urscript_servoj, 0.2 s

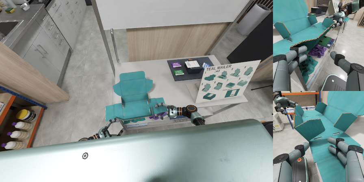R joints -18 24 81 101 -70 -23, 337 -190 23, 26 90 -36, 96 -27 2, 44, tips 0 -31 145, 12 30 147, -12 31 146. L joints -39 9 100 94 -54 -22, 261 91 37, 46 -82 -33, -87 -49 1, 56, tips 0 37 145, 12 -35 146, -12 -36 147. Torso joints 830. Base. Head -7 60. Camera 113 -8 755, 49 -6 -87, -12 -99 0
servoj([-0.3109, 0.4153, 1.4076, 1.7601, -1.2293, -0.4002]) # right
rq_move(166) # right
set_thumb([0.000, -0.031, 0.145]) # right
set_index([0.012, 0.030, 0.147]) # right
set_middle([-0.012, 0.031, 0.146]) # right
servoj([-0.6809, 0.1584, 1.7482, 1.6364, -0.9468, -0.3777]) # left
rq_move(142) # left
set_thumb([0.000, 0.037, 0.145]) # left
set_index([0.012, -0.035, 0.146]) # left
set_middle([-0.012, -0.036, 0.147]) # left
set_torso([0.830])
set_base([0.000, 0.000, 0.0000])
set_head([-0.1213, 1.0521])

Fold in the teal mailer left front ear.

servoj([-0.2995, 0.4078, 1.3834, 1.7399, -1.2368, -0.3833]) # right
rq_move(160) # right
set_thumb([0.000, -0.031, 0.146]) # right
set_index([0.012, 0.030, 0.146]) # right
set_middle([-0.012, 0.037, 0.148]) # right
servoj([-0.6463, 0.0868, 1.7803, 1.5180, -0.9647, -0.2943]) # left
rq_move(140) # left
set_thumb([0.000, 0.038, 0.145]) # left
set_index([0.012, -0.037, 0.147]) # left
set_base([0.000, 0.000, -0.0001])
